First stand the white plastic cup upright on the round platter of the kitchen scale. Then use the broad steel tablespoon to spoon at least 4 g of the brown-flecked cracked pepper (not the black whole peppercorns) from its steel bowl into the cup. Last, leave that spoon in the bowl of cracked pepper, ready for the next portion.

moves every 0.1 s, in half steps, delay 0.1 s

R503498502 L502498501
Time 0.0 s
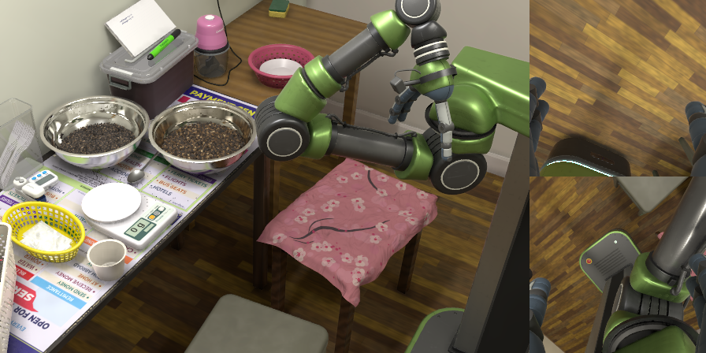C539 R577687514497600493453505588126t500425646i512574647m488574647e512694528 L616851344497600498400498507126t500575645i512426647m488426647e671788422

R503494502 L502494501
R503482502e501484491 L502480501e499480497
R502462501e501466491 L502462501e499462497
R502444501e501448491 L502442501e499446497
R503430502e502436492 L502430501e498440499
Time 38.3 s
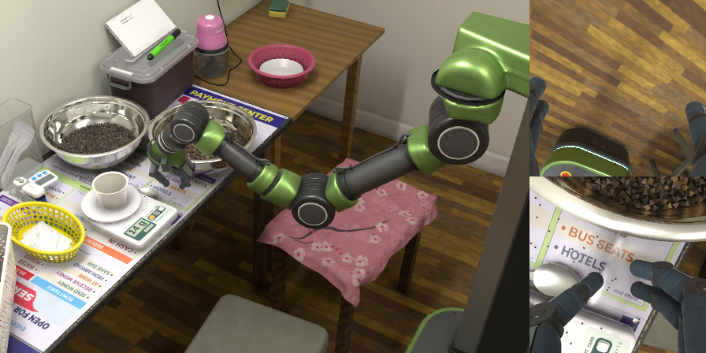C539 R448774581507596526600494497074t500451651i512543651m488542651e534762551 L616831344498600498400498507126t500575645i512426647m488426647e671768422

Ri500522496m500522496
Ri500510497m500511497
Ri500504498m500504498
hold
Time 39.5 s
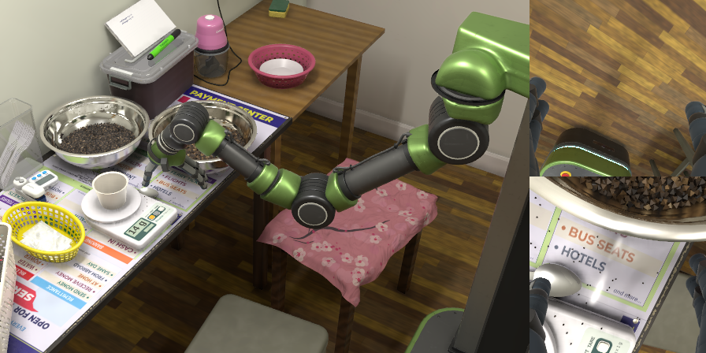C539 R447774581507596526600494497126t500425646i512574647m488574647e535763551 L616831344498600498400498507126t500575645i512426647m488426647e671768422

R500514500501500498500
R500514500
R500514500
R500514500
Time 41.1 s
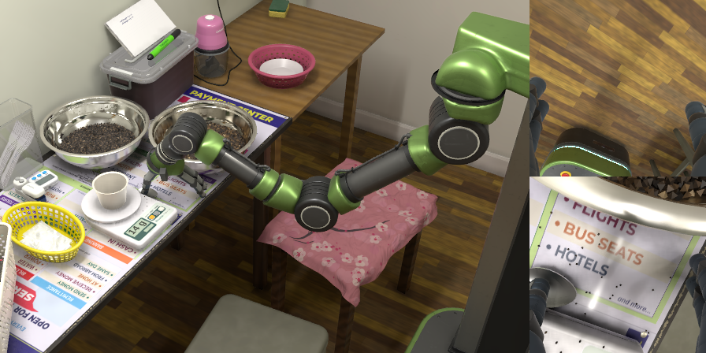C539 R446781581507596526600493497126t500424645i512574647m488574647e536764551 L615831344498600498400498507126t500575645i512426647m488426647e671768422

hold
hold
hold
hold
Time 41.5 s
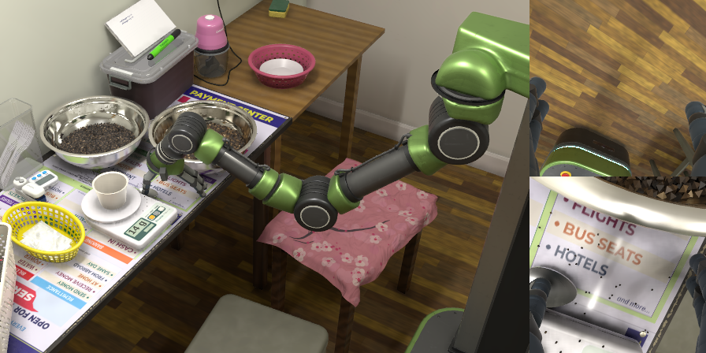C539 R447781581508596526600493497126t500425645i512574647m488574647e536764551 L616831344498600498400498507126t500575645i512426647m488426647e671768422

Rt500499500
R506498501
R514498499
R527500498
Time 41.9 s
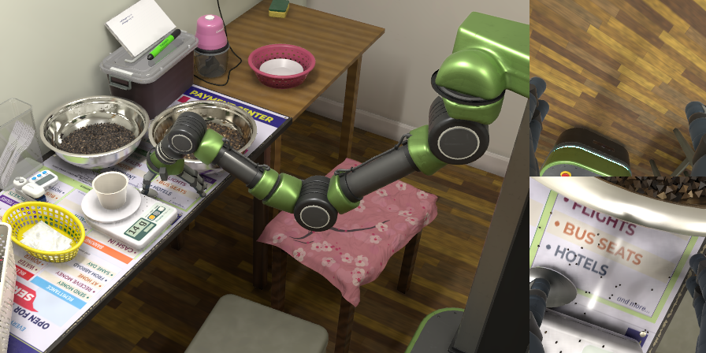C539 R447781581508596526600493497126t500425645i512574647m488574647e536764551 L616831344498600498400498507126t500575645i512426647m488426647e671768422

R538500495
R548500494
R555498494
R560498494t500501500
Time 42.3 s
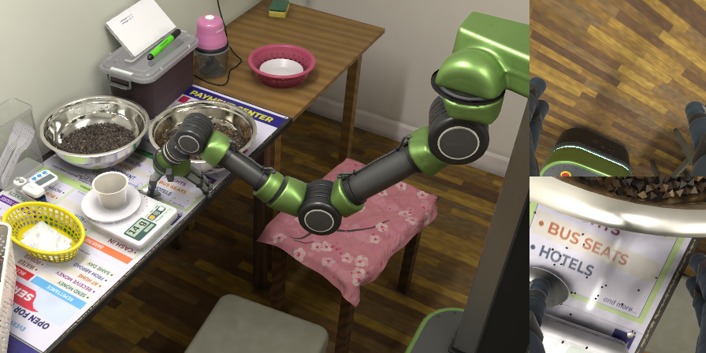C539 R451781580508596526600493497126t500424645i512574647m488574647e539767550 L616831344498600498400498507126t500575645i512426647m488426647e671768422

R560498494
R551500496
R534500497498500499500
R519498500
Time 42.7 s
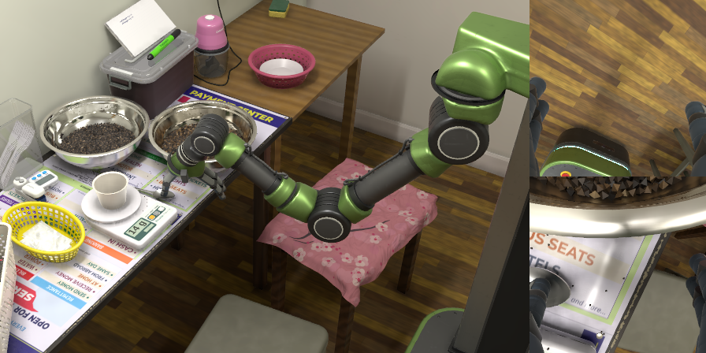C539 R460781579507596526600493497126t500425645i512574647m488574647e545772550 L616831344498600498400498507126t500575645i512426647m488426647e671768422

hold
R504498500
hold
hold
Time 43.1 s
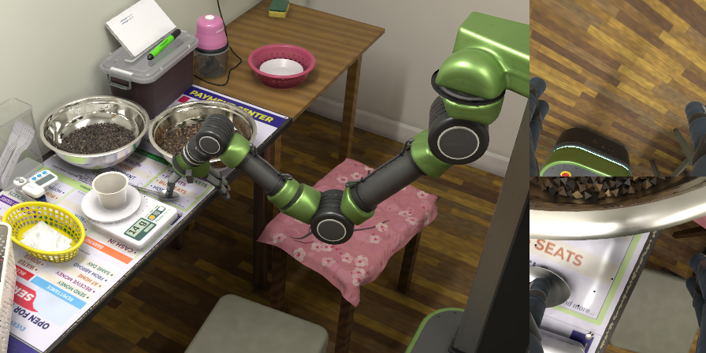C539 R462781579508596525600493497126t500425645i512574647m488574647e546773550 L616831344498600498400498507126t500575645i512426647m488426647e671768422

Rt500500501
hold
hold
hold
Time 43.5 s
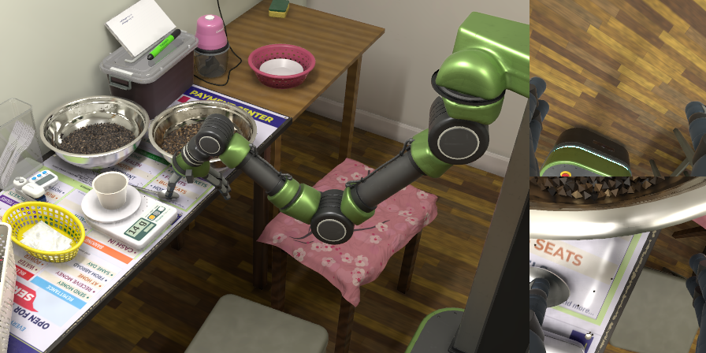C539 R462781579508596525600493497126t500424646i512574647m488574647e546773550 L616831344498600498400498507126t500575645i512426647m488426647e671768422

R504500500
R517500499
R534500495t500501500
R549500492
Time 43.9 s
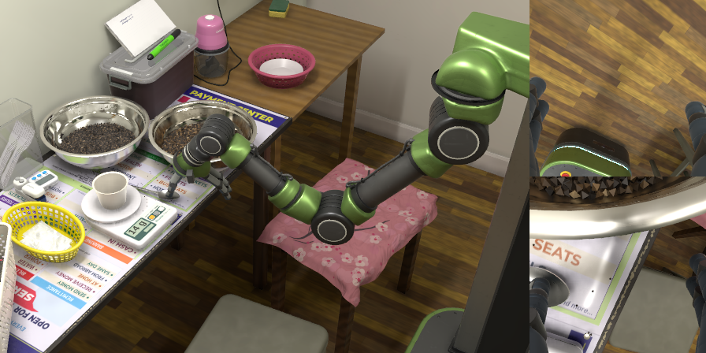C539 R464781579508596525600493497126t500424646i512574647m488574647e547774549 L616831344498600498400498507126t500575645i512426647m488426647e671768422

R559498491t500501500
R563500492
R563498492
R563500492
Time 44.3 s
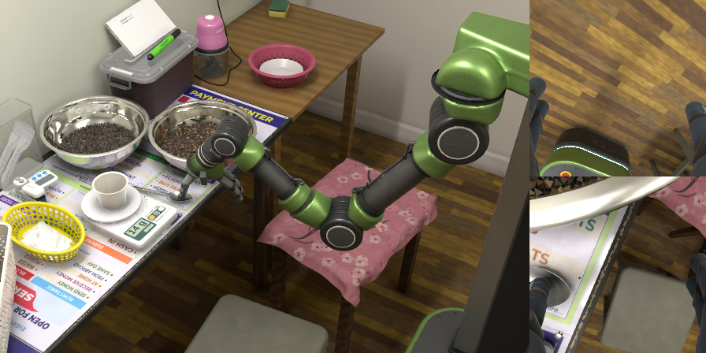C539 R471781577507596526600493497126t500425646i512574647m488574647e552777549 L616831344498600498400498507126t500575645i512426647m488426647e671768422

R561498492t500501500
R548496494
R533490496
R517480499
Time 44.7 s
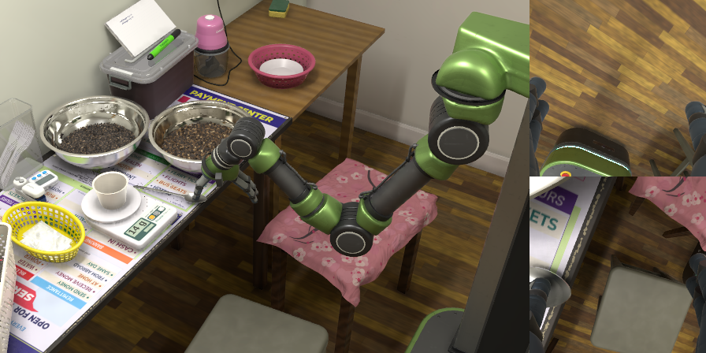C539 R480781576507596526600493497126t500425646i512574647m488574647e558781548 L616831344498600498400498507126t500575645i512426647m488426647e671768422

R510468499
R504458500t500499500
R503454499
R502464501
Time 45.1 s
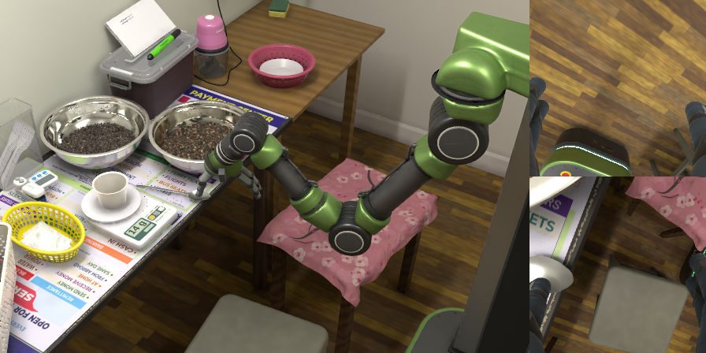C539 R481777576508596525600493497126t500425646i512574647m488574647e557781548 L616831344498600498400498507126t500575645i512426647m488426647e671768422

hold
hold
hold
hold
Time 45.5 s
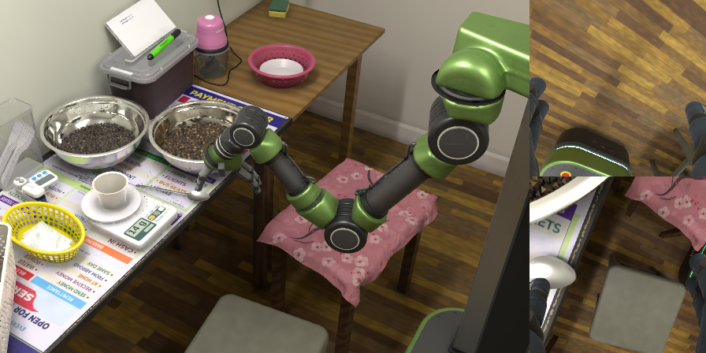C539 R481773576508596525600493497126t500425646i512574647m488574647e554779548 L616831344498600498400498507126t500575645i512426647m488426647e671768422

hold
hold
hold
hold
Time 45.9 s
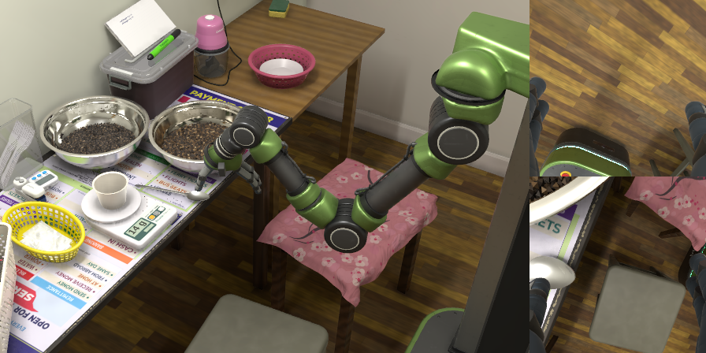C539 R481773576508596525600493497126t500425646i512574647m488574647e554779548 L616831344498600498400498507126t500575645i512426647m488426647e671768422

hold
hold
hold
hold
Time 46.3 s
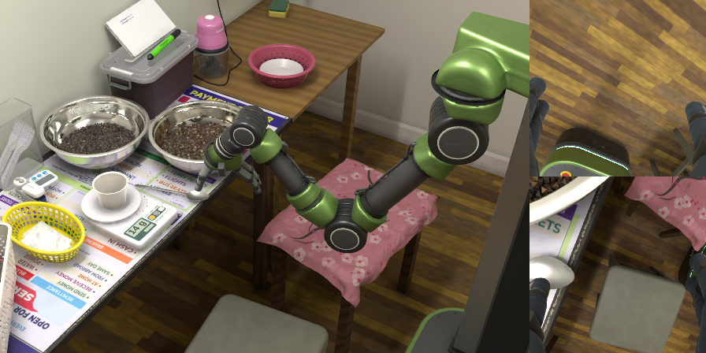C539 R481773576508596525600493497126t500425646i512574647m488574647e554779548 L616831344498600498400498507126t500575645i512426647m488426647e671768422

hold
hold
hold
hold
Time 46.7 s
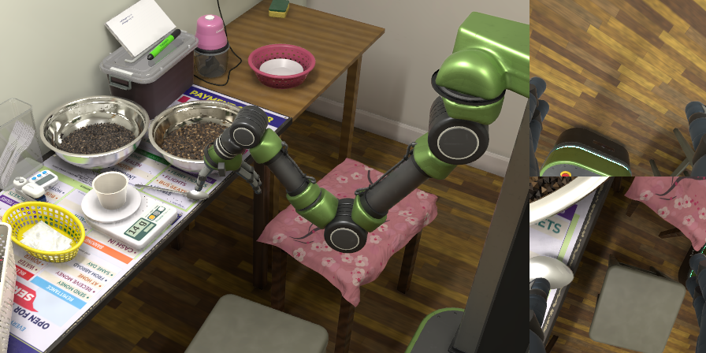C539 R481773576508596525600493497126t500425646i512574647m488574647e554779548 L616831344498600498400498507126t500575645i512426647m488426647e671768422

hold
hold
hold
hold
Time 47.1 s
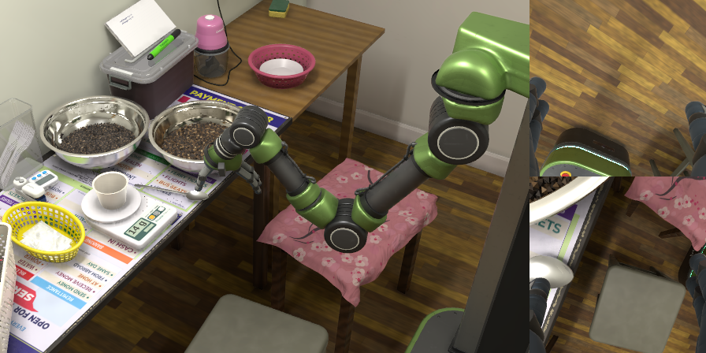C539 R481773576508596525600493497126t500425646i512574647m488574647e554779548 L616831344498600498400498507126t500575645i512426647m488426647e671768422

hold
hold
hold
hold
hold
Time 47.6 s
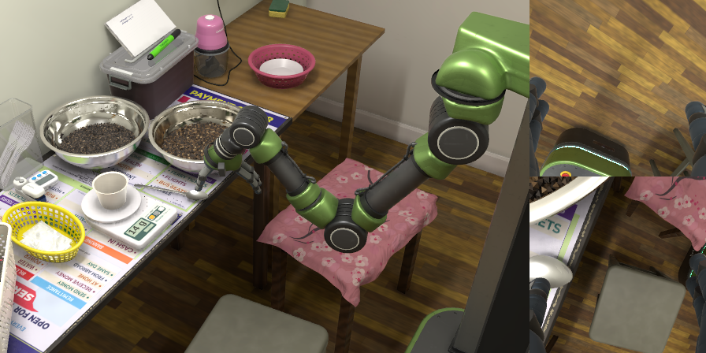C539 R481773576508596525600493497126t500425646i512574647m488574647e554779548 L616831344498600498400498507126t500575645i512426647m488426647e671768422

hold
hold
hold
hold
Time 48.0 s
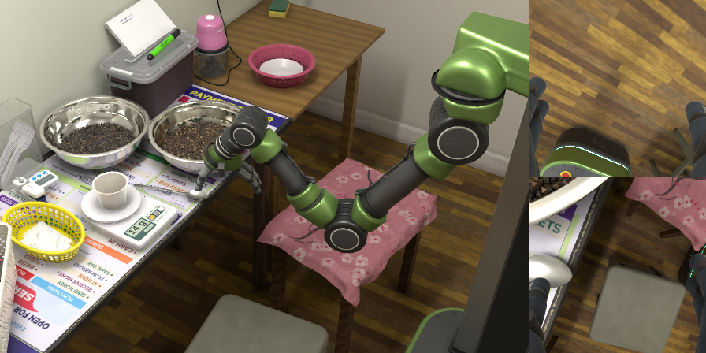C539 R481773576508596525600493497126t500425646i512574647m488574647e554779548 L616831344498600498400498507126t500575645i512426647m488426647e671768422

hold
hold
hold
hold
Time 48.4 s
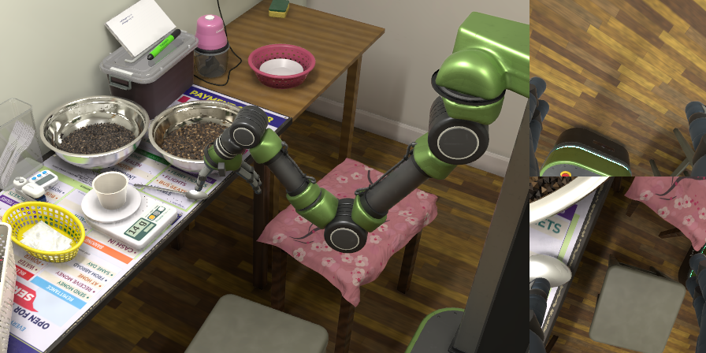C539 R481773576508596525600493497126t500425646i512574647m488574647e554779548 L616831344498600498400498507126t500575645i512426647m488426647e671768422

hold
hold
R496512507
R490528513
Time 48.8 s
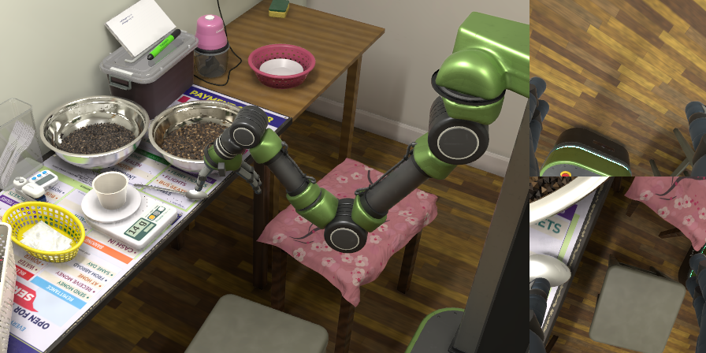C539 R481773576508596525600493497126t500425646i512574647m488574647e554779548 L616831344498600498400498507126t500575645i512426647m488426647e671768422

R487538513
R488538512
R492528505
R498520496
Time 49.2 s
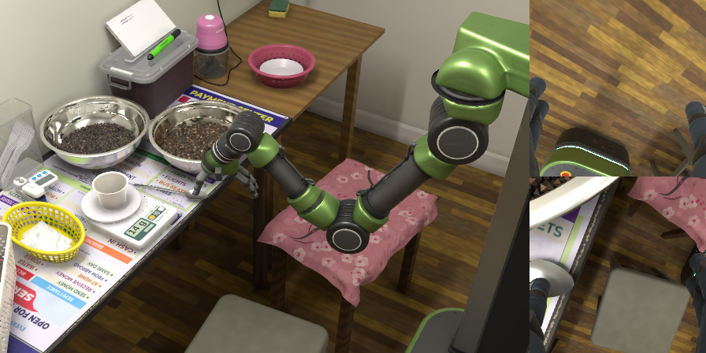C539 R479779578508596525600493497126t500425646i512574647m488574647e556780549 L616831344498600498400498507126t500575645i512426647m488426647e671768422

R499510486
R498504476
R495500469
R496498467
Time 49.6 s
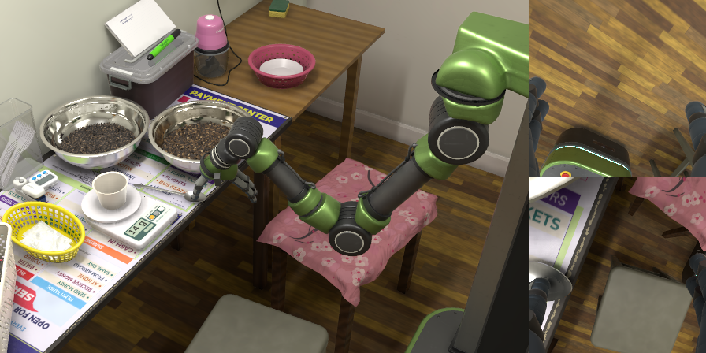C539 R479781576508596526600493497126t500425646i512574647m488574647e557781548 L616831344498600498400498507126t500575645i512426647m488426647e671768422

R496496472
R497494477
R498486487
R501480494
